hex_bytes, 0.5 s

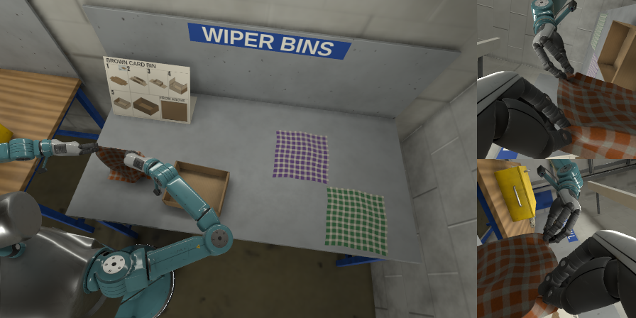R -368 920 458, -28 72 63, -90 -43 10, 0, tips 14 44 124, 24 46 124, 4 51 125. L -542 921 493, 46 72 52, -88 43 19, 0, tips 16 -42 123, 22 -56 126, 4 -51 123. Base. Camera 1978, 4 90 44, 100 -5 0

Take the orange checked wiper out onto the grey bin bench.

770717A389057C4734FFF80080080080080080080080080077D8B4A4B6EE7DA8D6FFF800800800800800800800800800800800800
